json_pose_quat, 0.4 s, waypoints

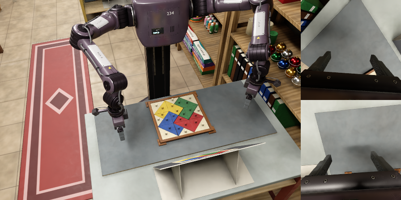R 580 -303 158, 0 0 -100, -100 -7 0, 100. L 538 346 160, 0 0 -100, 75 -66 0, 100. Base. Camera 1328 -243 1153, -67 8 -74, 17 98 -5
{"right": {"position": [0.580, -0.303, 0.158], "rotation": [0.001, -0.731, 0.682, -0.001], "gripper": 0.100}, "left": {"position": [0.538, 0.346, 0.160], "rotation": [0.001, -0.912, -0.411, 0.002], "gripper": 0.100}, "base": [0.000, 0.000, 0.000]}

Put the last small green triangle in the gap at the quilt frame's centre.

{"right": {"position": [0.583, -0.312, 0.160], "rotation": [-0.001, -0.731, 0.682, -0.003]}, "left": {"position": [0.538, 0.347, 0.160], "rotation": [0.000, -0.912, -0.411, 0.002]}, "base": [0.000, 0.000, 0.001]}
